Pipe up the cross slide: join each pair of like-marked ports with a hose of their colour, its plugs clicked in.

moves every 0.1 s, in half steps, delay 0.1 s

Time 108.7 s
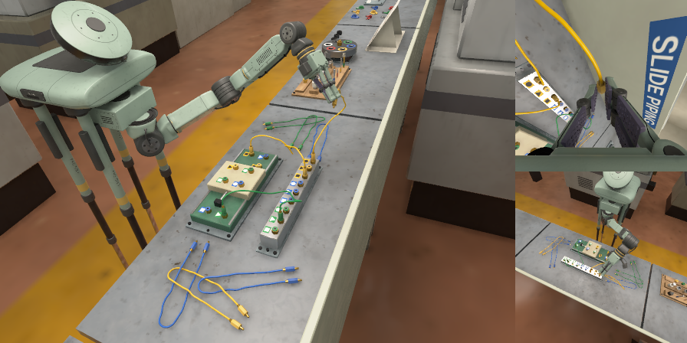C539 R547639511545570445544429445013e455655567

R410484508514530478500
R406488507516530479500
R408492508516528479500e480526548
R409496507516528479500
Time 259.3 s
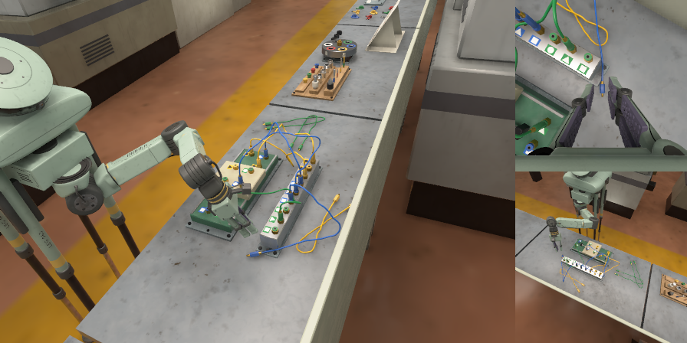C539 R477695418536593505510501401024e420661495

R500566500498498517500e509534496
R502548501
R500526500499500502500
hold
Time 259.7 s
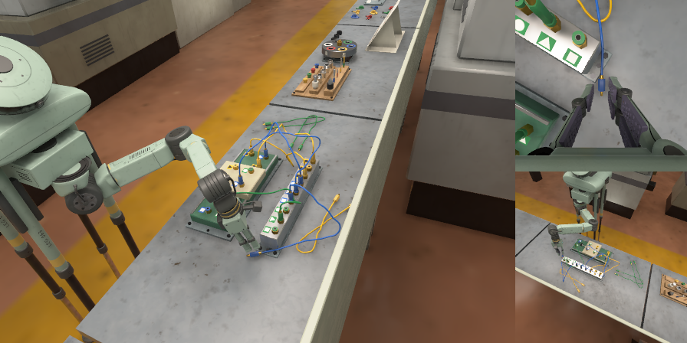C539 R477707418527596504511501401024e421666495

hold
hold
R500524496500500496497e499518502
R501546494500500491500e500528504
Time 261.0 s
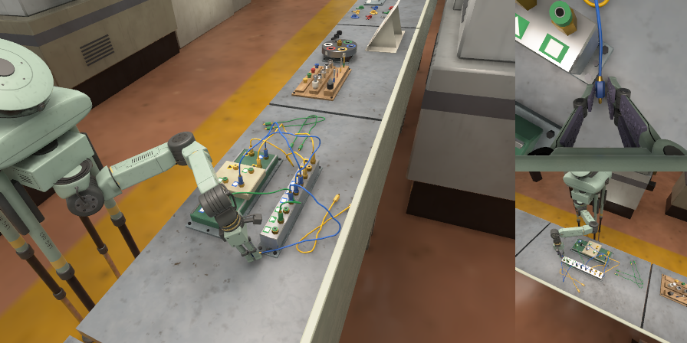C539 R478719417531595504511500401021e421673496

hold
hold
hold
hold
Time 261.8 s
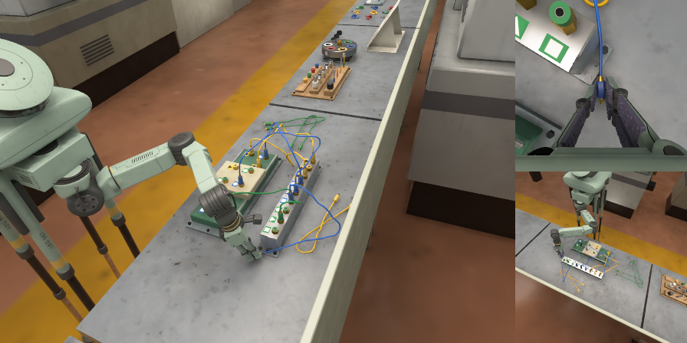C539 R478719417531595504511500401015e421673496

R496484500500504500500
R487468502500510500500
R466460509501518503500
R443466513502526505500
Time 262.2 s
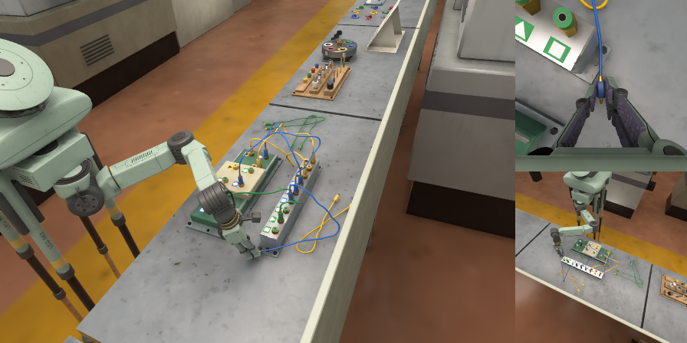C539 R476716417531595502508500400015e421671497

R423480514502528505500
R410492516500526504500
R417504516500522504500
R430512513500522504500
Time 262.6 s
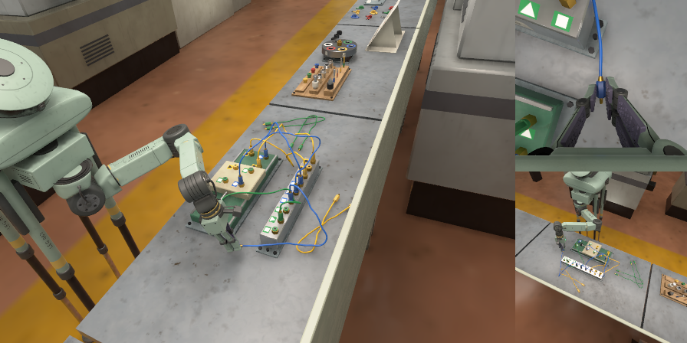C539 R461710421529596497489501401015e415669506

R448518509500520504500
R462522507500518504500e490526520
R478524504501516503500
R487524502499512502500
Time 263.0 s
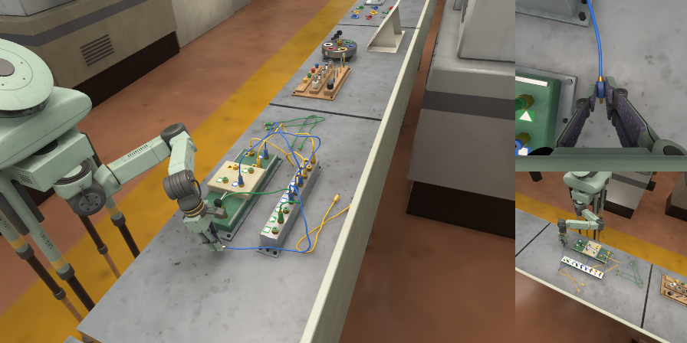C539 R449714423525597493472500404014e411675513

R493522501499508502500
R497518501
hold
R500506500500500500511
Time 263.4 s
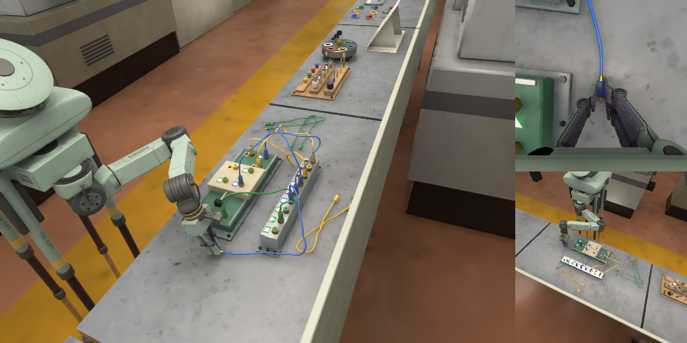C539 R447718423525597491468500405013e411677514

hold
hold
hold
R500498500
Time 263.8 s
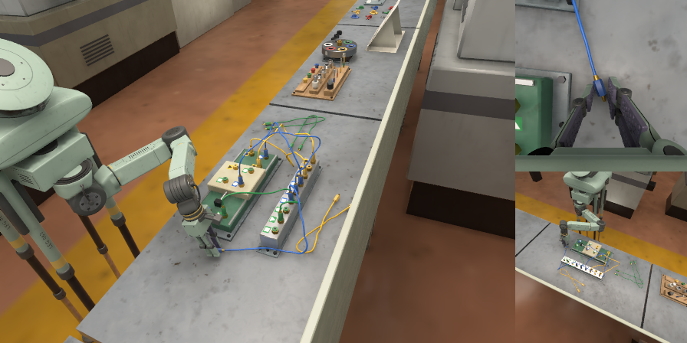C539 R447719423524597491468500405024e411677514

R500488500
R499476502
R499460502
R498454499
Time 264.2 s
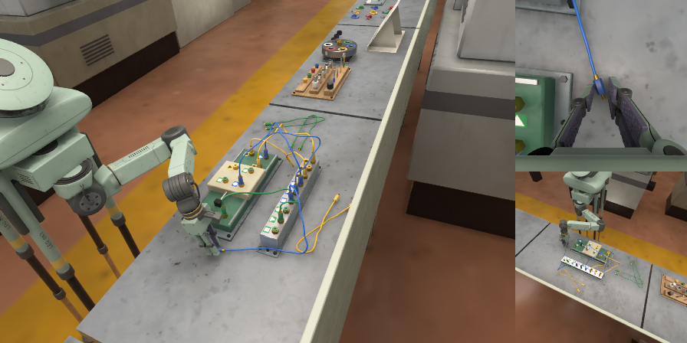C539 R447715424524597491468500405024e411674514

R498456499
R498464499
R500480500
hold
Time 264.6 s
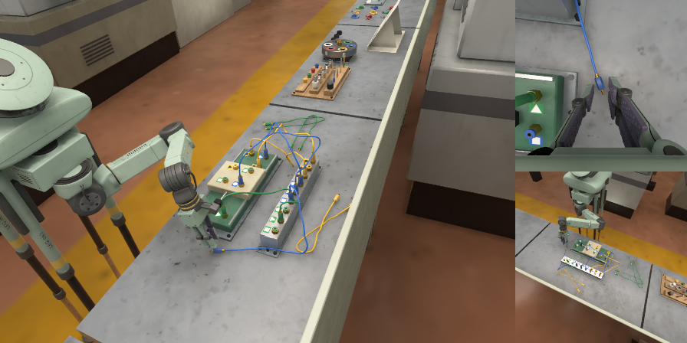C539 R447707424525597491468500405024e411670513

R500500500
hold
R500494500
R499464502
R496430503e490444493
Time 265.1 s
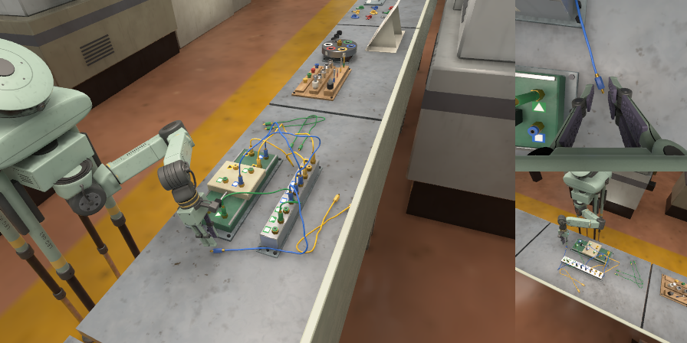C539 R447706424525597491468500405024e411670513

R494408503e481420493
R494398503
R495398502
R496398500
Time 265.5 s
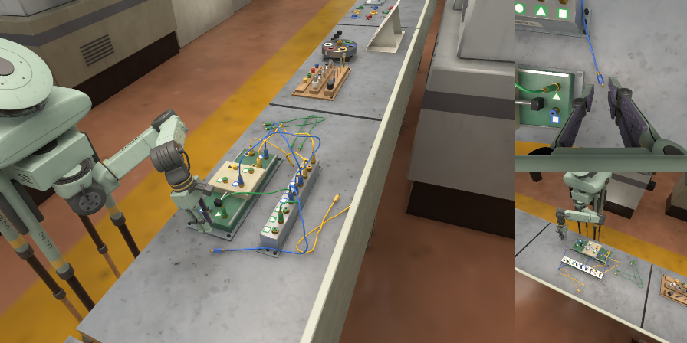C539 R446685424525597491468500405024e407654511

R493396501
R492400503
R495414502
R497434501
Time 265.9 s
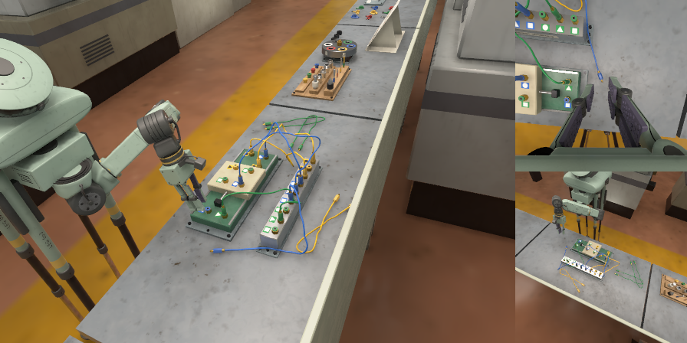C539 R444666424525597491467500405024e405646507

R499462502
R500486500
R500500500
hold
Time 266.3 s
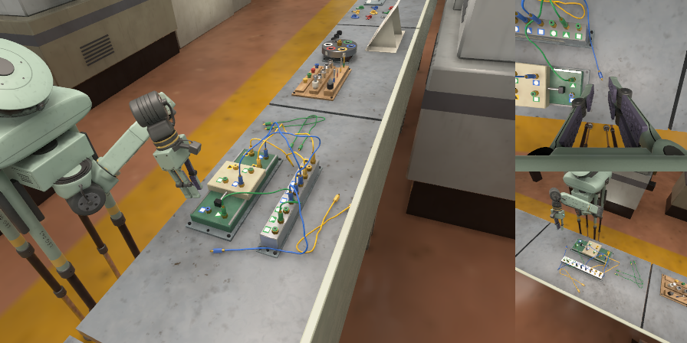C539 R444656425524597491467500405024e404641505

hold
B497505500
B492513500
B485522500
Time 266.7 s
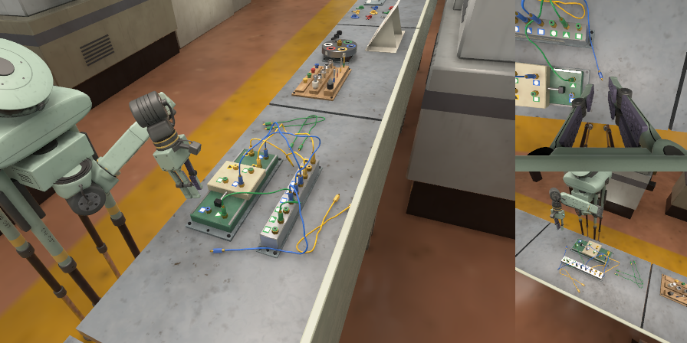C539 R444656425525597492468500405024e404641506

B480528500
B476534500
B474537500
B475536500
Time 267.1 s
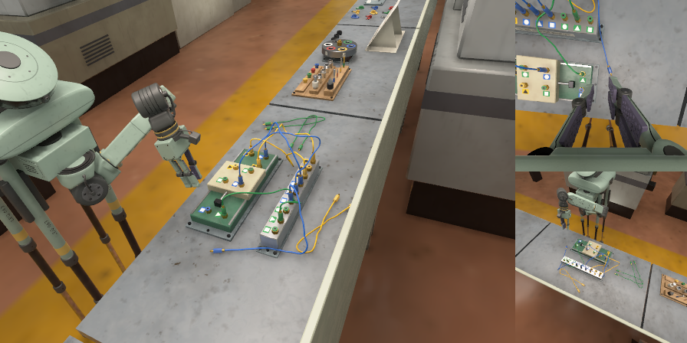C539 R441656441525597492468500405024e401641524

B477533500
B480528500
B484522500
B491513500
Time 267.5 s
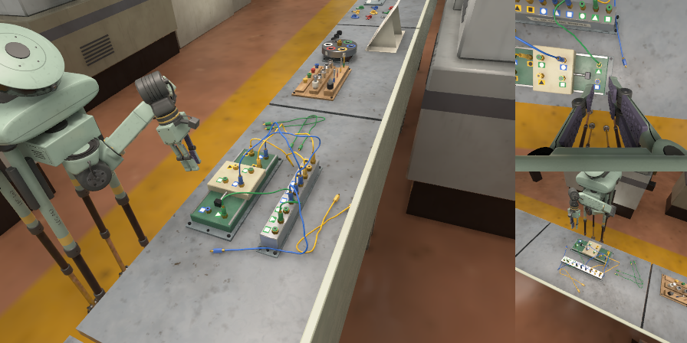C539 R438656458525597491468500405024e398641539

hold
R502502496502500501500
hold
hold
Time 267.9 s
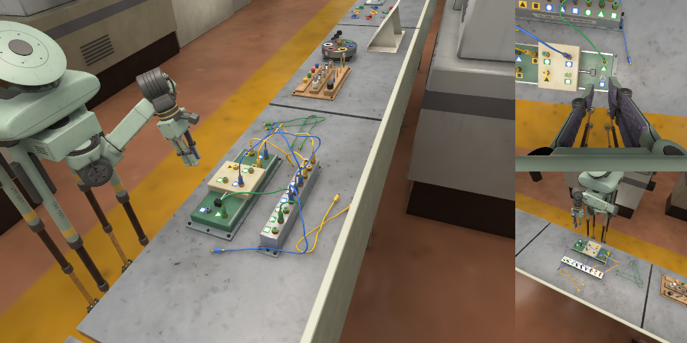C539 R438656460524597492467500405024e398641541

hold
hold
R505506491497496514500
R511514483491492529500
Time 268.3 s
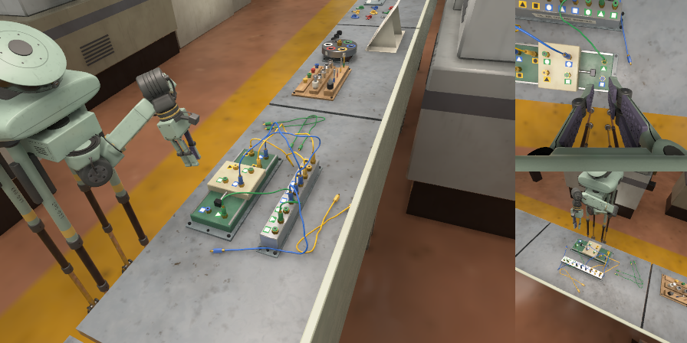C539 R438656460523597492468500405024e398641540

R517524471490490536500
R519530458492490537500
R523534442491492538500
R527538431492492537500
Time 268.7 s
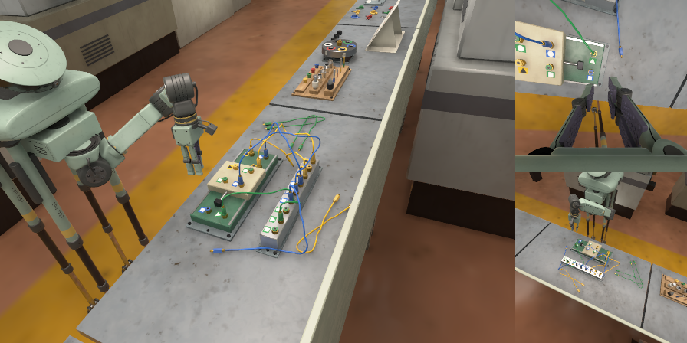C539 R442662451494599485478484404024e407645529

R528550424493490535500
R528564424493490535500
R526582432494492533500
R522594444495492531500e528546456
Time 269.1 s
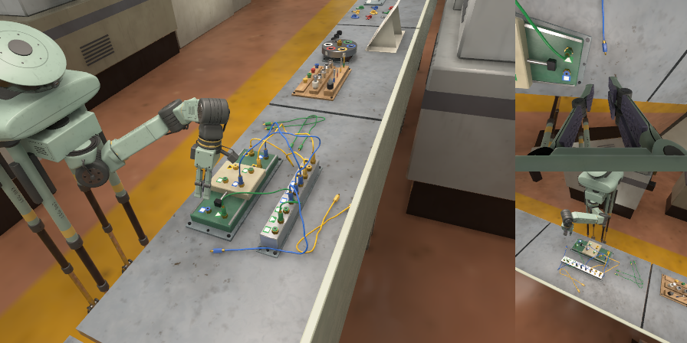C539 R447673437472594481488476404024e415651517

R516598461497492528500
R514602473498494526500
R510596480497494523500
R508584484498496521500
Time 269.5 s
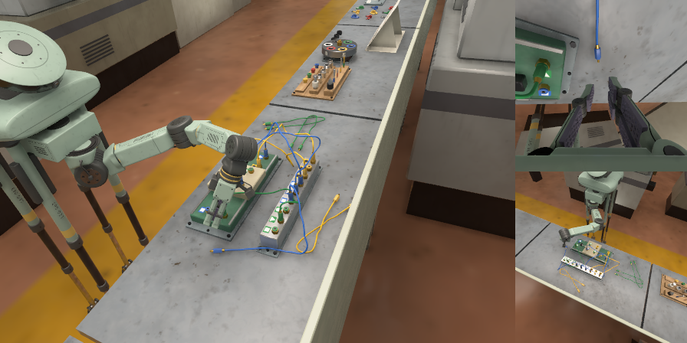C539 R451695429454586477498473404024e421663508

R504568488498498512500
R500550491498498504500
R500528496500498500500
hold
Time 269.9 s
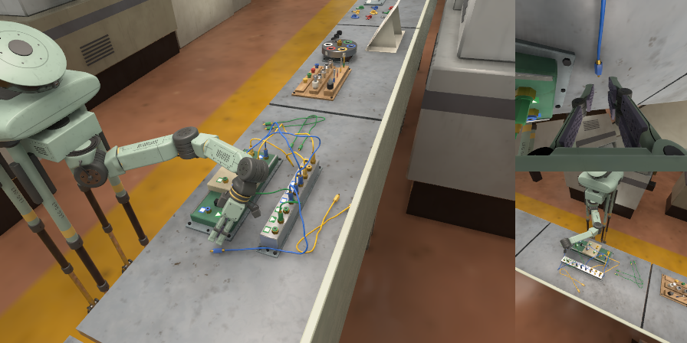C539 R451708427447581475502472404024e423674506

hold
hold
R500524496500500496500
R500546491499502493500
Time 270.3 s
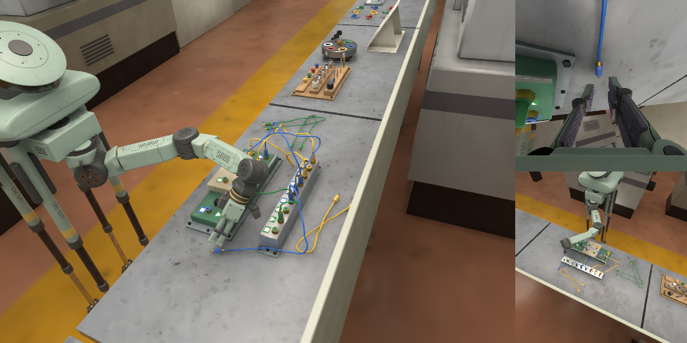C539 R452709426447581475502472404024e423674506

R500546491
R499534493
R499522497
R501512498
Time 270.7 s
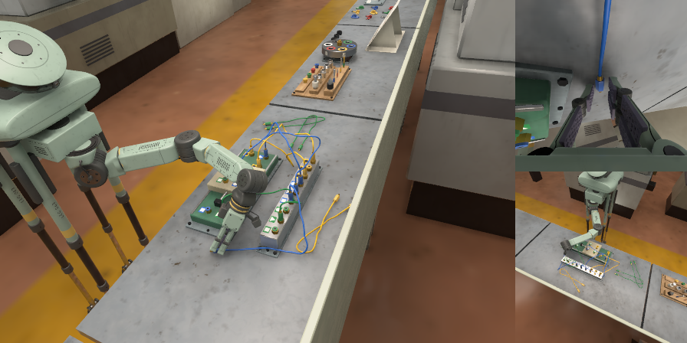C539 R451717425449583476501472404024e423678507

R500506500
hold
hold
R500500500500500500476
hold
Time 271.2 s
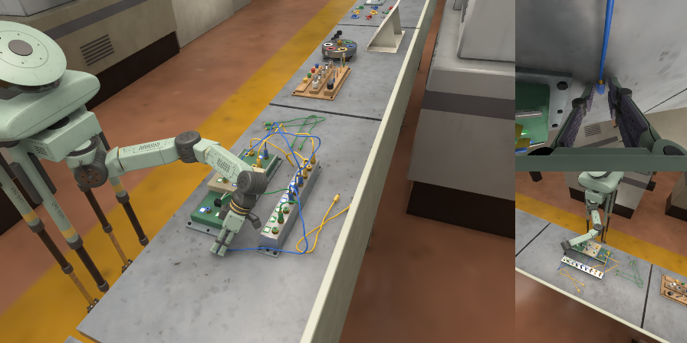C539 R451718425450583476501472404024e423678507

hold
hold
hold
R500502500
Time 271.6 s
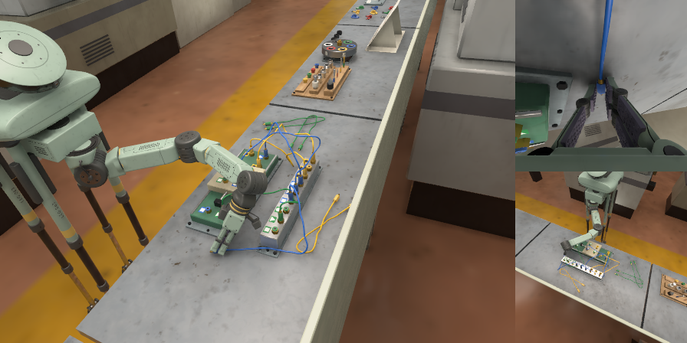C539 R451718425450583476501472404014e423678507

hold
hold
hold
hold
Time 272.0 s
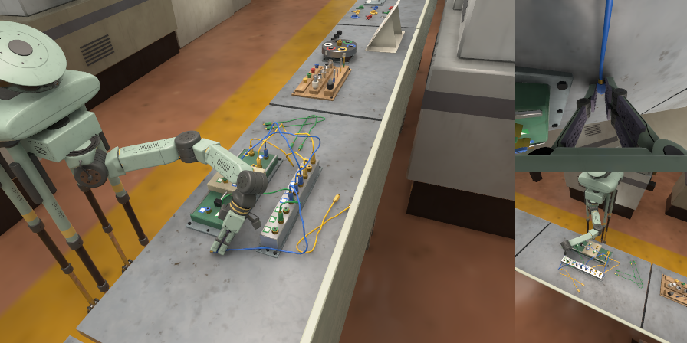C539 R451718425450583476501472404013e423678507

R500478500
R500452500501500498500
R498426504495502493500
R496408507489506487500
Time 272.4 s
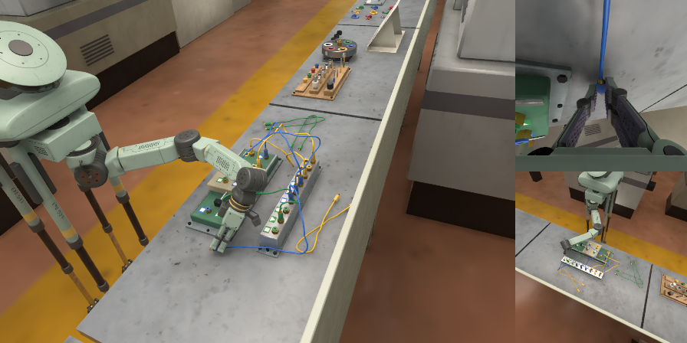C539 R451712425451583475500472404013e423674507

R495400509484508483500
R494396511481510481500
R493392514480512478500
R493394519481512476500
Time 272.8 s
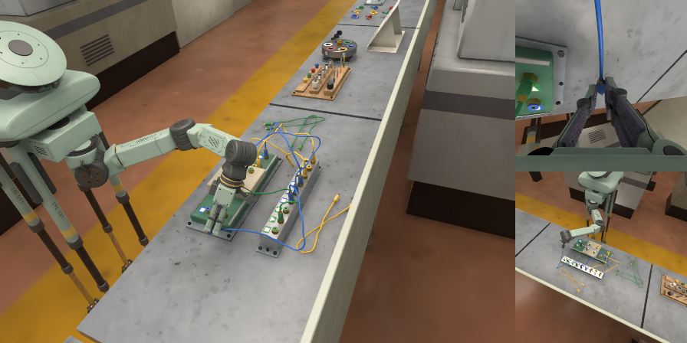C539 R451693426459586469492463408013e421666512

R492396520482512477500
R491400522482512477500
R489402526482514475500
R488406532481514472500
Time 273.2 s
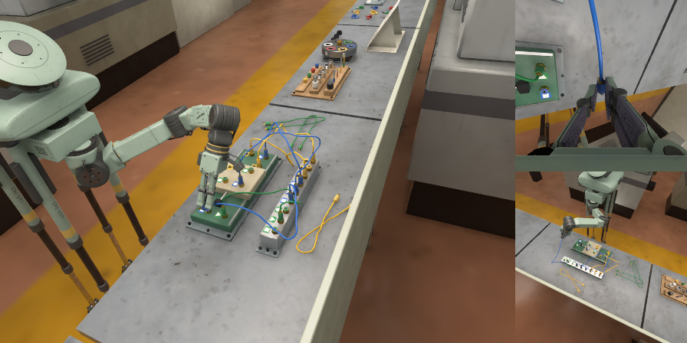C539 R449671431471587460476453415013e416657519

R488420536481514472500
R487436538482514470500
R486456540483514471500
R485468542483514471500
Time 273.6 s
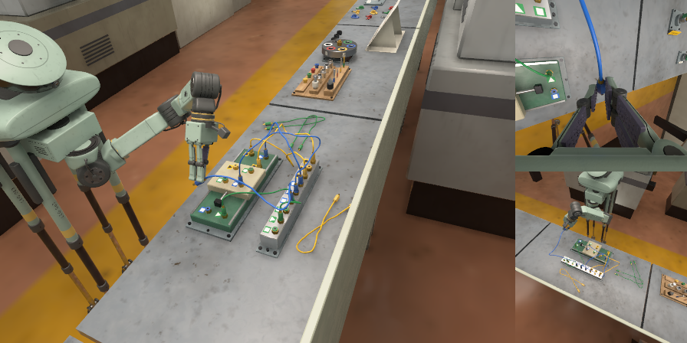C539 R446653438485586451457449425013e411652528

R484484544484514469500
R486498545484512469500
R486512545485514468500
R487522543487514468500
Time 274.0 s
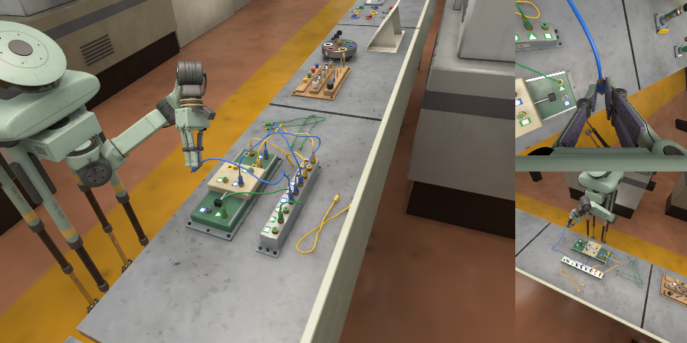C539 R443649447500581441439453436013e406657542

R487534538489512469500
R488546536488512467500
R490556533488510467500
R490564528490510468500
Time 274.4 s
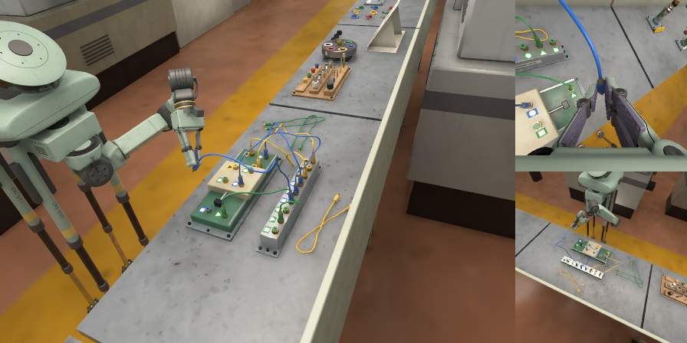C539 R440658457515572432422467448013e397677558

R492572525490510468500
R493576521492510467500
R494580515493510465500
R494580511492508467500
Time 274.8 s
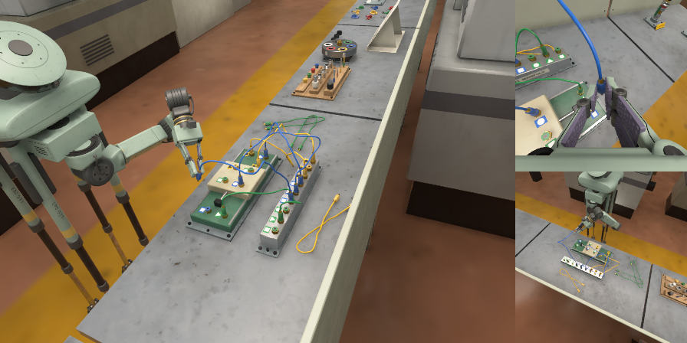C539 R438671462525563427413482454013e391694564

R496580507492506467500
R500572504495506470500
R501558498498504483500
R502548496
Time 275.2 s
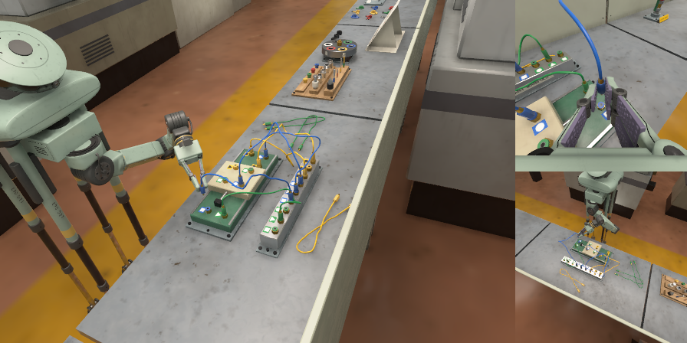C539 R437688463536551422409502459013e379719565

R501526498
R500510500
hold
R500500500500500500500
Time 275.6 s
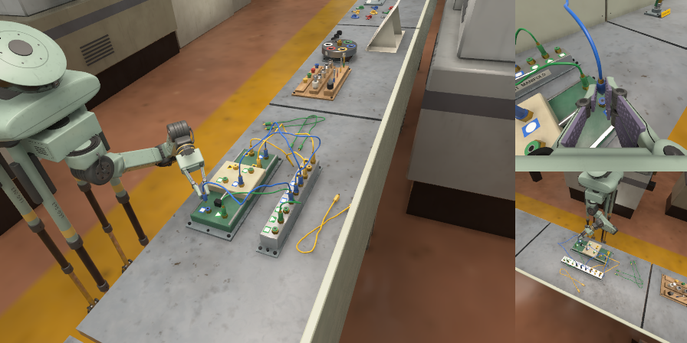C539 R438694463536550422408504460013e376725564

hold
hold
hold
hold
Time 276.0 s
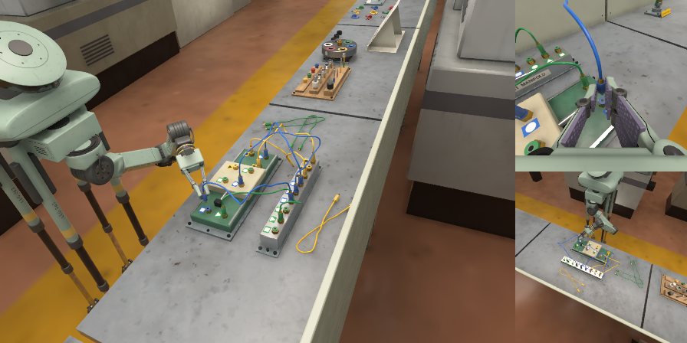C539 R438694463536550422408504460013e376725564

hold
R500476500
R500454500
R501444498503500499500
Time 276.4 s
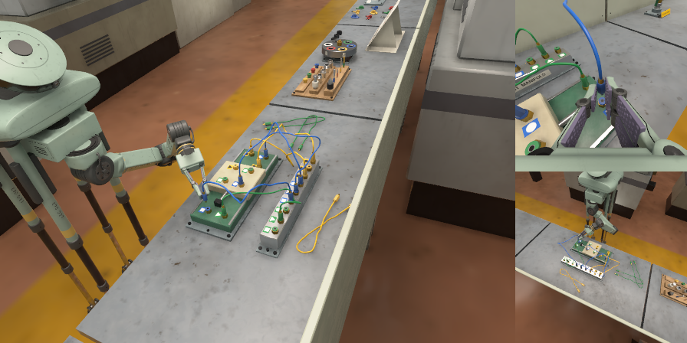C539 R438693463536550422408504460013e377724564

R501444498
R501438503500500500500
R505438512
R512464529
